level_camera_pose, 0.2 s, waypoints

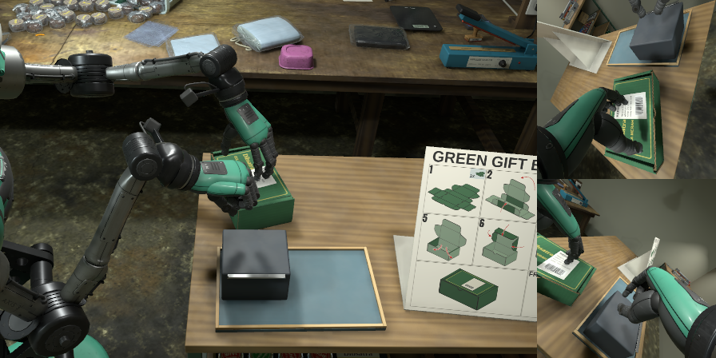R -12 667 725, 30 95 10, 91 -32 27, 5, tips 15 32 124, 16 62 125, 6 44 74, -10 40 66, -21 39 60. L -13 730 932, -9 99 12, -78 -14 61, 84, tips 15 1 125, 21 -94 125, 3 -102 125, -13 -95 121, -28 -96 107. Base. Camera 1639, 4 64 77, 100 -6 0
R497667431530595510591468527005t500500500i500500500m500500500r500500500l500500500 L497682483491599512422486561084t500500500i500500500m500500500r500500500l500500500 B500500500

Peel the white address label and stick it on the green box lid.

R497667431530595510591469527005t500499500m500500499r500500499 L496684483488598513423483561082i500501500m504506501
